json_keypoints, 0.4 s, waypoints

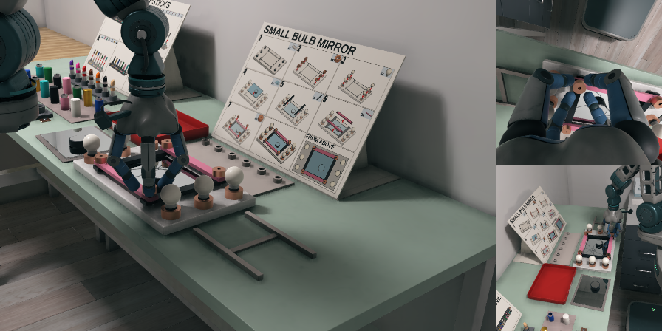R 405 -193 66, 0 0 -100, 50 87 0, 31, tips 0 -25 157, 25 0 158, 0 25 158, -24 0 157. Camera -68 -1047 501, 58 72 -38, 79 -62 4
{"arm": {"points": [405.6, -193.5, 186.1, 392.7, -215.4, 66.1, 418.0, -171.4, 66.1], "thumb": [0.0, -24.9, 156.6], "index": [25.2, 0.0, 157.9], "middle": [0.0, 24.9, 157.5], "ring": [-24.0, 0.0, 157.0]}}

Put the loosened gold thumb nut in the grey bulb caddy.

{"arm": {"points": [405.2, -192.5, 180.6, 391.5, -215.6, 60.7, 418.1, -169.2, 60.6], "thumb": [0.0, -26.2, 157.6], "index": [26.3, 0.0, 157.9], "middle": [0.0, 26.0, 157.5], "ring": [-26.3, 0.0, 157.0]}}
